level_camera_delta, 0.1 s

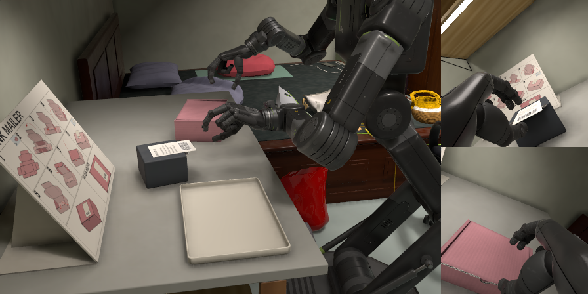R -2 378 1409, -29 94 -17, -95 -26 17, 58, tips 15 11 124, 24 83 125, 6 83 125, -10 41 66, -21 39 59. L -37 430 1104, -82 56 -13, 54 82 19, 28, tips 15 -25 125, 24 -68 126, 7 -69 125, -10 -40 66, -22 -39 59. Base. Camera 1333, -1 40 92, 100 3 0

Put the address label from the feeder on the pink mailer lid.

R500500500500500500499t500500500m500500500r500500500l500500500 L487509496500500500501t500500500i500500500m499500500r500500500l500500500 B500500500
